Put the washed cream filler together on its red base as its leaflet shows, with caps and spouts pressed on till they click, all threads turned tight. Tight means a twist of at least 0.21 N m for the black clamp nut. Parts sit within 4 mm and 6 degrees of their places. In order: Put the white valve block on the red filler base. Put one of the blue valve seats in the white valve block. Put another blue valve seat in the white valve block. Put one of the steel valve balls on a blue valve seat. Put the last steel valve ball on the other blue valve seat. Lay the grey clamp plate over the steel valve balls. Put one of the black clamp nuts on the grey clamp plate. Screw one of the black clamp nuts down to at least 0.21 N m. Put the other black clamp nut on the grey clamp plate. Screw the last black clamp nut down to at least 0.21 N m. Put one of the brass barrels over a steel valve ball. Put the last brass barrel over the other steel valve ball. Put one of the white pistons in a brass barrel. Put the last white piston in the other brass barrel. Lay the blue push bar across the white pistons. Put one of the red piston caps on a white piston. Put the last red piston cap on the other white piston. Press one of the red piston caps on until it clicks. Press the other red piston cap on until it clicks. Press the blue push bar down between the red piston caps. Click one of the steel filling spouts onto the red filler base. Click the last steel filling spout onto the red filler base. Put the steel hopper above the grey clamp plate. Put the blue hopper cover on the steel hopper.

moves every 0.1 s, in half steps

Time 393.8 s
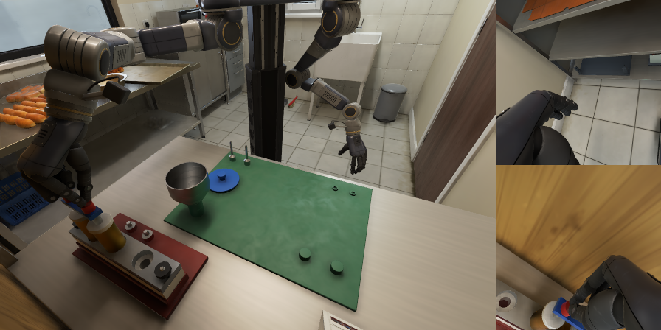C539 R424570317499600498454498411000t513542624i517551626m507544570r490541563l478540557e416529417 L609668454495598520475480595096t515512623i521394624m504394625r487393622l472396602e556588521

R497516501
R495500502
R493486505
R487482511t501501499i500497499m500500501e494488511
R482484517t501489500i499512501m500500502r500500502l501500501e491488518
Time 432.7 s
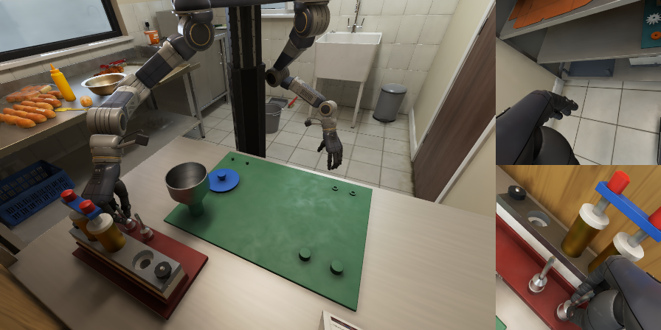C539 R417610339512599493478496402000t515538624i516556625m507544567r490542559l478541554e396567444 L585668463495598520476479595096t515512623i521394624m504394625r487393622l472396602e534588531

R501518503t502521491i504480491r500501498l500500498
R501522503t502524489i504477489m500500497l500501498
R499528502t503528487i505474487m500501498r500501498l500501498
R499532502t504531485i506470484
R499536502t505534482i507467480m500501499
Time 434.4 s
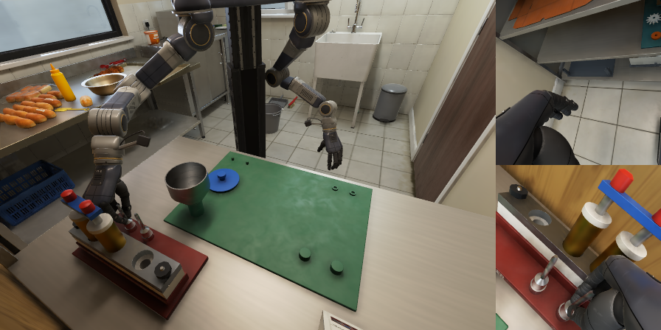C539 R418610339512599493478496402000t515539623i516554625m507545563r489543556l478542551e397568445 L585668463495598520476479595096t515512623i521394624m504394625r487393622l472396602e534588531

R499492502
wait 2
R499498502
R499504502
R499510502e499498497
R499518502
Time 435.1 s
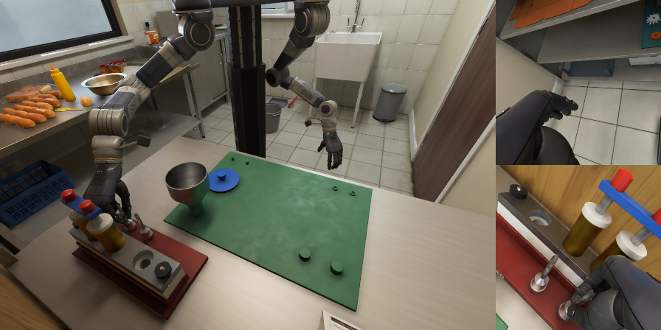C539 R418611339511599492479495402000t515539623i516554625m507545563r489543556l478542551e397568445 L585668463495598520476479595096t515512623i521394624m504394625r487393622l472396602e534588531

R499524502
R499532502
R497538501504500500500
R497542501
hold
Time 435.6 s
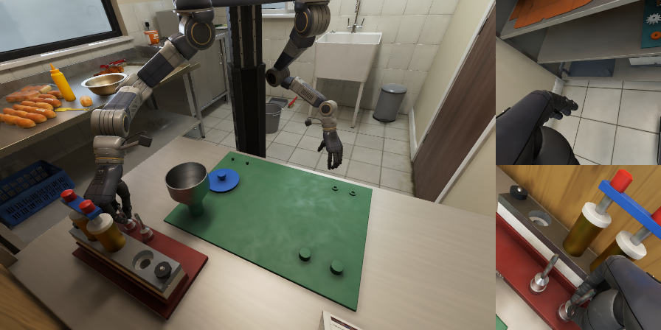C539 R418611339511599490479493403000t515539623i516554624m507545563r489543556l478542551e397568445 L586668464495598520476480595096t515512623i521394624m504394625r487393622l472396602e534588531

hold
R497536501
R499528502
R499516502
R499506502
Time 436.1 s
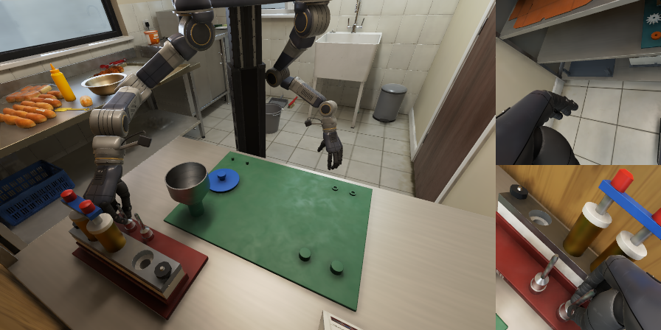C539 R418611339511599492479495402000t515539623i516554625m507545563r489543556l478542551e397568445 L586668463495598520476479595096t515512623i521394624m504394625r487393622l472396602e534588531

R499498502
R499492502
R499492502
R499492502
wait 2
R499500502
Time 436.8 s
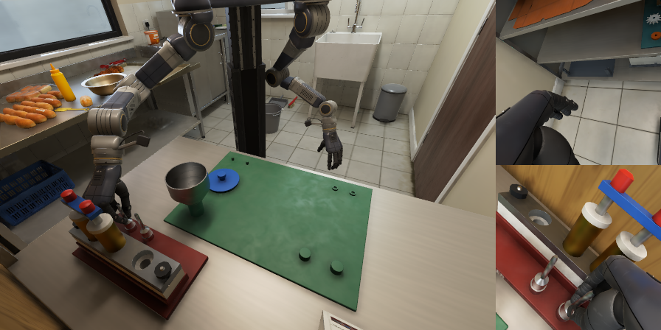C539 R418610339512599494479496402000t515539623i516554625m507545563r489543556l478542551e397568444 L585668463495598520476479595096t515512623i521394624m504394625r487393622l472396602e534588531

R499506502
R499512502
R499520502e502502501
R499528502
R499536502
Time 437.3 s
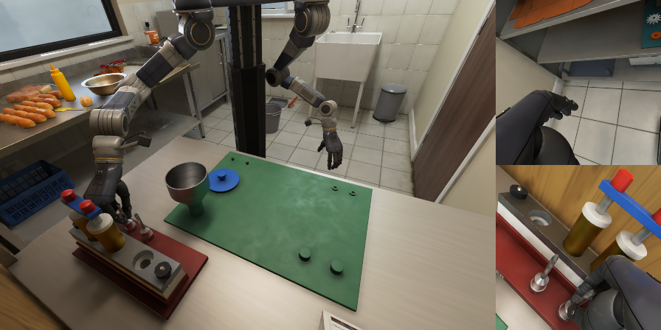C539 R418611339511599492479494402000t515539623i516554624m507545563r489543556l478542551e397568445 L586668464495598520476479595096t515512623i521394624m504394625r487393622l472396602e534588531

R499542502
R499548502
hold
R497550501
hold
hold
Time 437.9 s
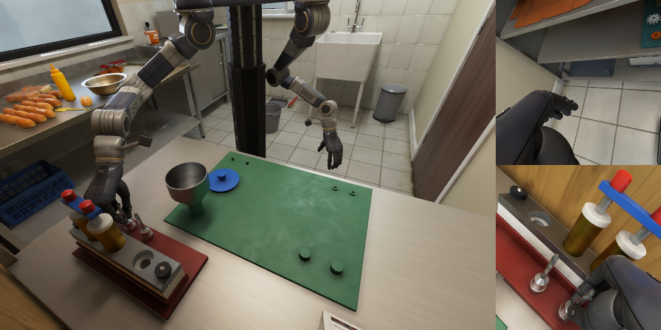C539 R418611339511599490479493403000t515538623i516554624m507545563r489543556l478542551e397569445 L586668464495598520476480595096t515512623i521394624m504394625r487393622l472396602e534588531

R499540502
R499532502
R499520502
R499508502
R499500502
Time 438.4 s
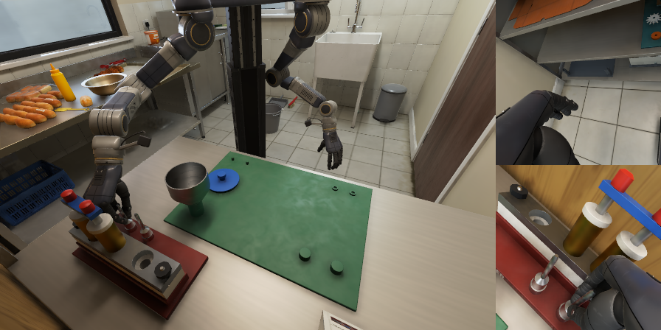C539 R418611339511599493479495402000t515539623i516554625m507545563r489543556l478542551e397568445 L585668463495598520476479595096t515512623i521394624m504394625r487393622l472396602e534588531

R499492502
R499492502
R499492502
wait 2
R499490502
R501488503
R502488501
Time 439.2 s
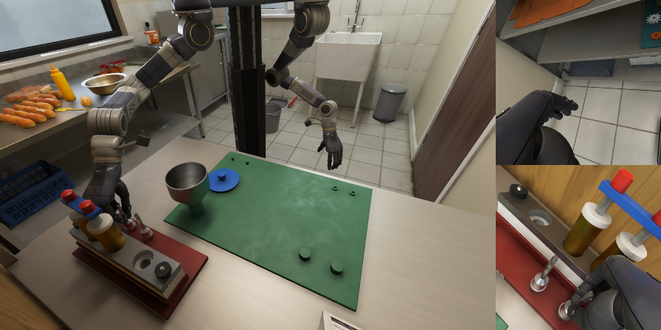C539 R418610339511599494479496402000t515539623i516554625m507545563r489543556l478542551e397568444 L585668463495598520476479595096t515512623i521394624m504394625r487393622l472396602e534588531

R504486502
hold
hold
R501488503t504529486i506472485
R501490503t501511496i502490496e495492497
R501492503t500499500i500501500e495492497
